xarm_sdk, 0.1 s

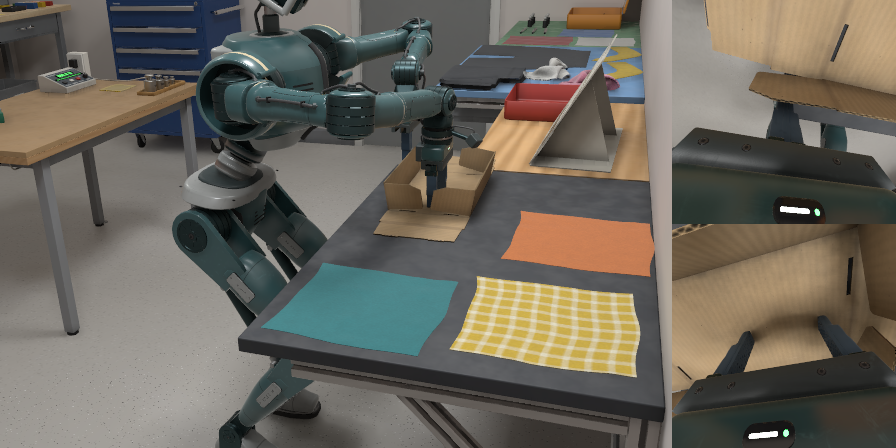R 430 -49 795, 0 0 -100, 4 -100 0, 90. L 293 183 806, 0 0 -100, 2 -100 0, 0. Base. Camera 809 -1572 1358, -35 86 -37, 93 36 -4
right.set_servo_cartesian([430.2, -48.8, 794.9, -180.0, -0.1, 2.1])
right.set_gripper_position(692)
left.set_servo_cartesian([293.4, 182.7, 806.3, 179.8, -0.1, 0.9])
left.set_gripper_position(0)
base.move(0.0, 0.0, 0.0)

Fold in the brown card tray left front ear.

right.set_servo_cartesian([430.2, -48.8, 789.0, -180.0, 0.1, 2.1])
left.set_servo_cartesian([295.3, 183.3, 805.4, 179.8, -0.1, 0.9])
